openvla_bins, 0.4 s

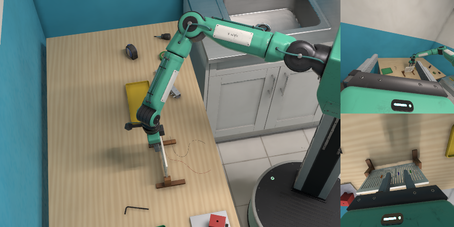R -58 130 1832, 12 59 80, -16 -78 61, 36. L 505 222 1121, -97 -13 21, 23 -81 54, 110. Camera 1655, -2 -61 -79

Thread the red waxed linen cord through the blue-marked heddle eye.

133 137 142 128 128 128 46 128 128 128 128 128 128 255
